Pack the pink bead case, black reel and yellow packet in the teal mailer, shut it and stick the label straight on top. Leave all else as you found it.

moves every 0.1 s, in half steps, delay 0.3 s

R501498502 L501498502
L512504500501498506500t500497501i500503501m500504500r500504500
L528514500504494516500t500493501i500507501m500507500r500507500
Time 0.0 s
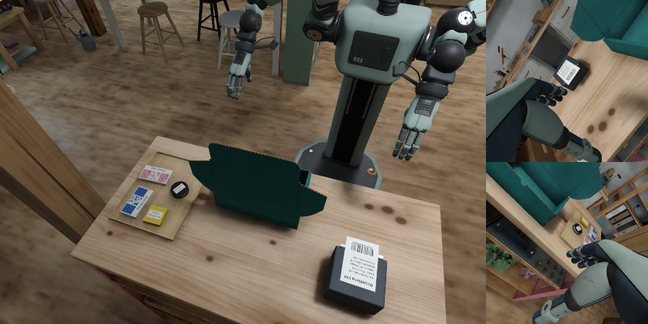C551 R494651453499600500453499412080t513490603i518589604m503590605r489590602e560569483 L595636374500600500547500588081t513510603i518411604m503411605r489410602e668574426

L541520499509492525500t500490501i500510501m500510500r500510500
L550524499511492528500t500489500i500510500m500511500r500510500
L552526498511490531500t500489500i500510500m500511500r500511500
L550526499511490531500t500489500i500510500m500511500r500511500
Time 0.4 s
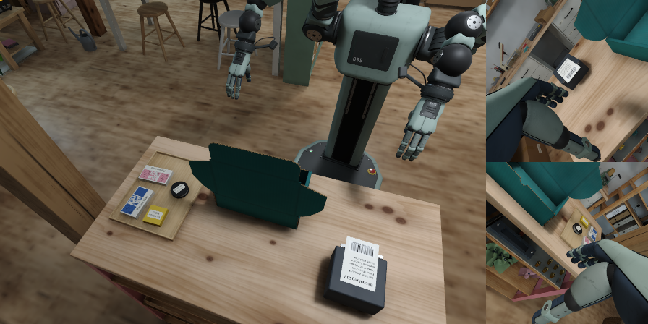C551 R494651454499600500453500412080t513490603i518589604m503590605r489590602e560569483 L599638374489599504544501590073t513504605i518419606m503417605r490417602e677578424

L548526500511490531500t500489500i500511500m500511500r500511500
L547528498511490531500t500498500i500499500m500501500r500505500
L548528500511490531500t500488499i500505500m500503500r500505500
L550528499512490530500t499500500i500502500m500502500r500501500
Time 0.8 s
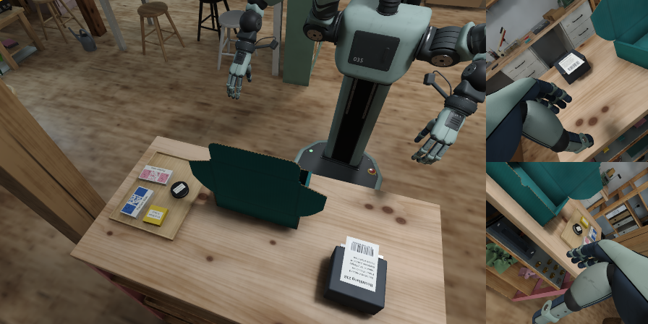C551 R494651453499600500453500412080t513490603i518589604m503590605r489590602e560569483 L610644373466593510536503593047t513490605i518431606m503431605r490431602e697590422

L548526500510490529500t500498500i500504500m500505500r500504500e568596514
L547528501510490529500t500497500i500503500m500501500e561606518
L542526501510490526500t502482496i500510498m500504499e547598522
L533520502507492521500t500499500i500502500m500502500
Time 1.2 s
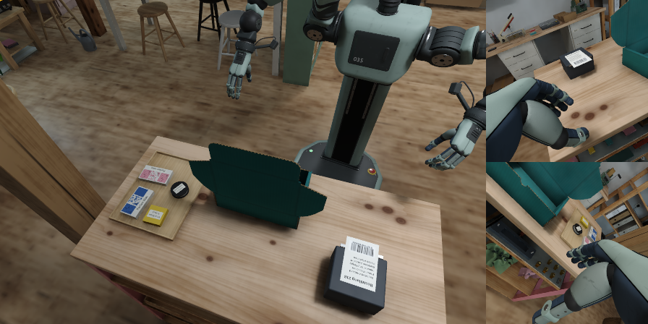C551 R495651453499600500453500412080t513490603i518589604m503590605r489590602e560569483 L620650372444582514528502596039t512486605i518434606m503434605r490435602e714609424

L522512501505496513500
hold
L499500503501500502500i500499500
hold
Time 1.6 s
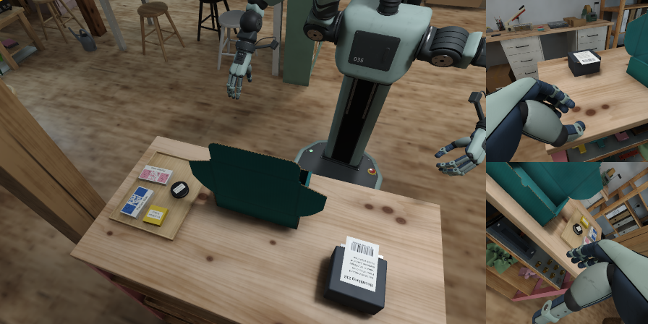C551 R495651453499600500453500412080t513490603i518589604m503590605r489590602e560569483 L627655372431571516522500597030t513480604i518438605m504437605r490437602e722627429

hold
B501498502
B502491507
B505482514
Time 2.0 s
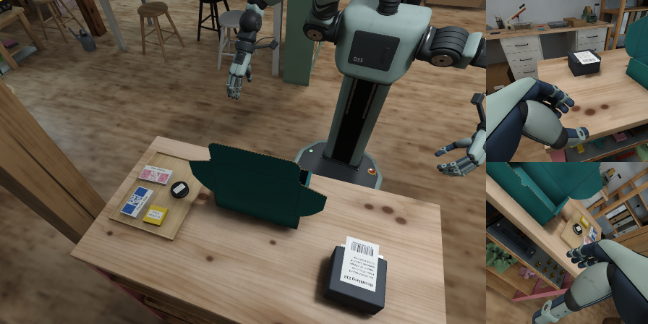C551 R494651453499600500453500412080t513490603i518589604m503590605r489590602e560569483 L627655372430570516522500597034t512484605i518438605m504437605r490437602e722627429

B507473520
R491504505 B510464527
B512457533
B514451537
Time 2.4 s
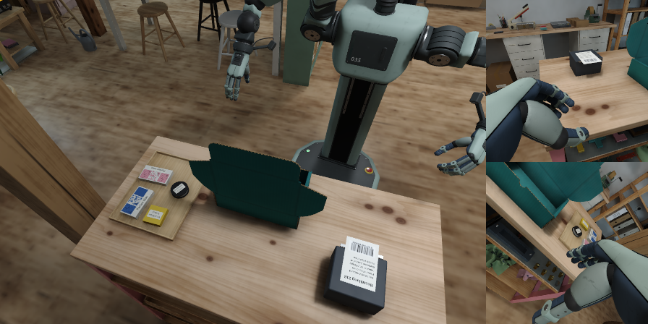C551 R490650450499600500457499410080t513490603i518589604m503590605r489590602e553569482 L626655373429570513518500598034t512484605i518438605m504437605r490437602e718627434

B516446541
B517441545
B518438548
B519436549
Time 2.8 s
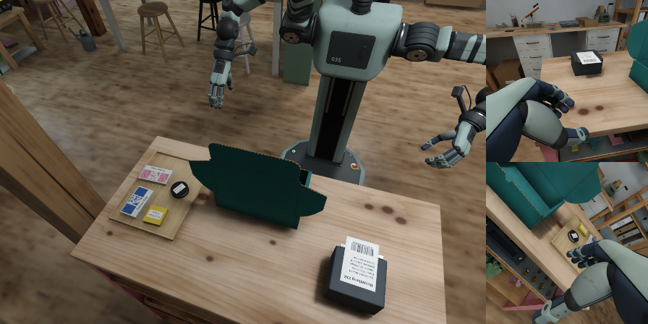C551 R476651440499600500467499406080t513490603i518589604m503590605r489590602e535569479 L619655379429570505507500600034t512484605i518438605m504437605r490437602e704627450

B520436549
B519436549
B518438548
B518441546
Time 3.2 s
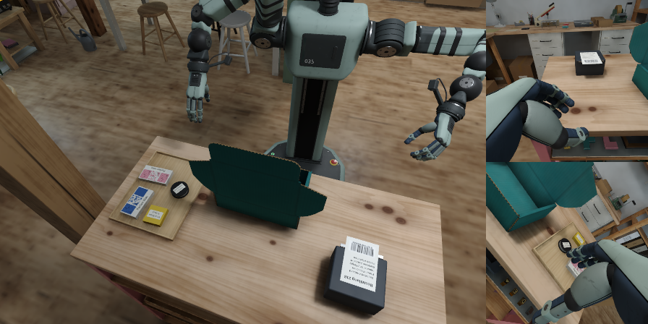C551 R459651423499600500482499402080t513490603i518589604m503590605r489590602e512569471 L610655385429570494492500600034t512484605i518438605m504437605r490437602e684627468

B516445542
B514450538
B512457533
B510464528
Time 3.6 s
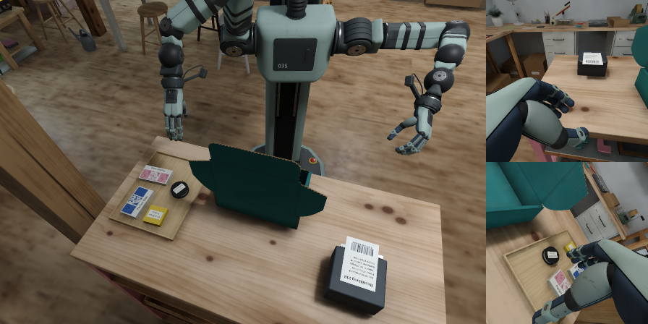C551 R446651405500600500496500400080t513490603i518589604m503590605r489590602e492569460 L601655389430570484478500598034t512484605i518438605m504437605r490437602e662627482

B508471522
B506480515
B503490508
hold
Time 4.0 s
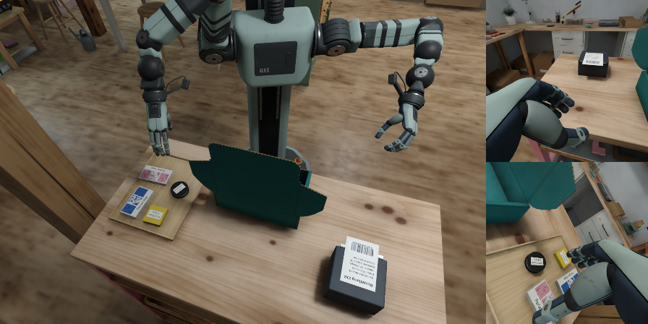C551 R439651393500600500505500400080t513490603i518589604m503590605r489590602e480569452 L595655391432570478469500595034t512484605i518438605m504437605r490437602e648627489

hold
hold
hold
hold
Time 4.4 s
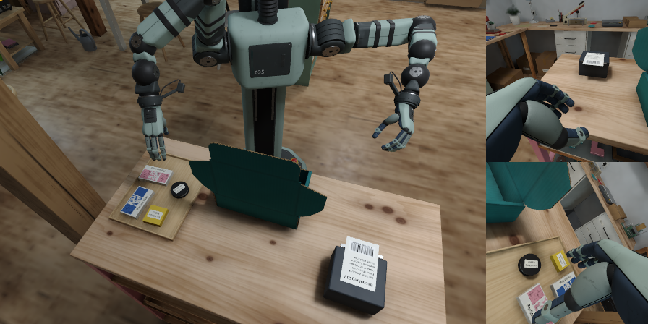C551 R438651392499600499506499400080t513490603i518589604m503590605r489590602e478569451 L594655391432570477468500595034t512484605i518438605m504437605r490437602e645627490

hold
R497500502
R497504502e491498501
R492512502502500499500e480496502
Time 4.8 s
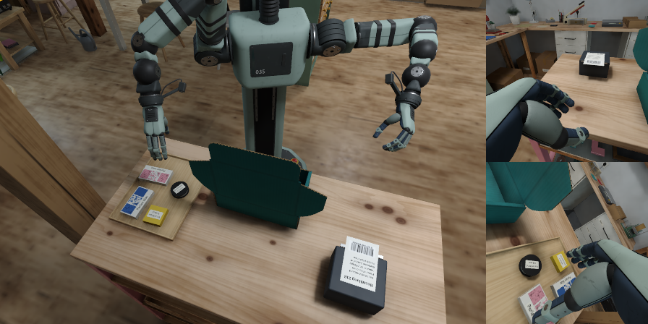C551 R438651391499600500506500400080t513490603i518589604m503590605r489590602e478569451 L594655391432570477468500595034t512484605i518438605m504437605r490437602e646627490

R489518502504498500500e469494502
R488524500506498499500e459492505
R490528499506498499500e448492507
R492530498506496499500e440492509
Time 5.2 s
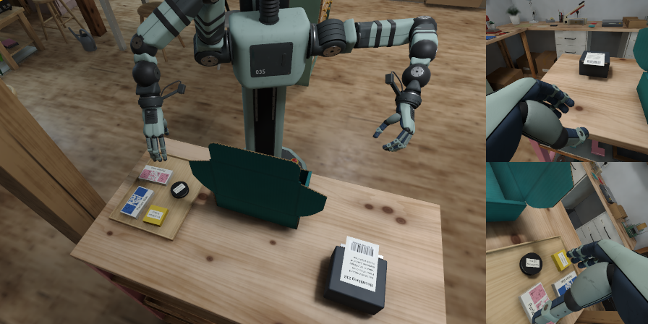C551 R437653391499600501507501400080t513490603i518589604m503590605r489590602e474568451 L594655391432570477468500595034t512484605i518438605m504437605r490437602e645627490

R498530497506494499500e431494512
R503528494505492497500e424498516
R510524490502490496500e417502520
R515518487502490496500e413508522
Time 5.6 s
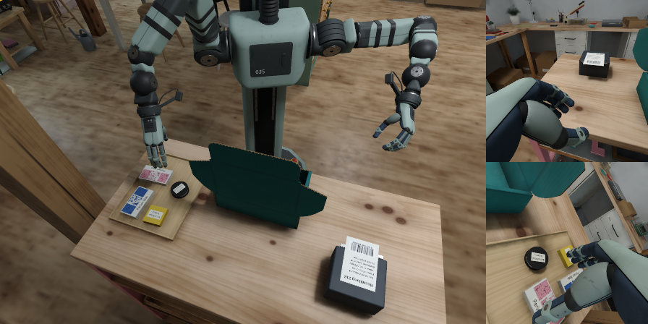C551 R436660391501600506510506401080t513490603i518589604m503590605r489590602e461566454 L594655391432570477468500595034t512484605i518438605m504437605r490437602e645627490

R519512485501492497500e411516521
R520512482499498498500e413526517
R515512482497506499500e416534511
R508508482498512501500e421540506
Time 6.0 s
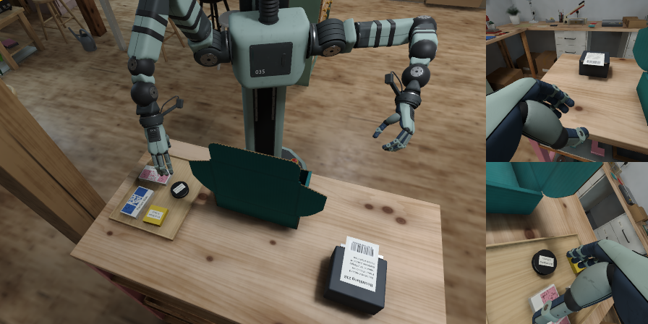C551 R439665387503600509517508402080t513490603i518589604m503590605r489590602e442568459 L594655391432570477468500595034t512484605i518438605m504437605r490437602e645627490

R503502485497514502500e426546503
R496496489497516502500e431548505
R489486493496516505500e437552506
R481480499496518505500e442554508
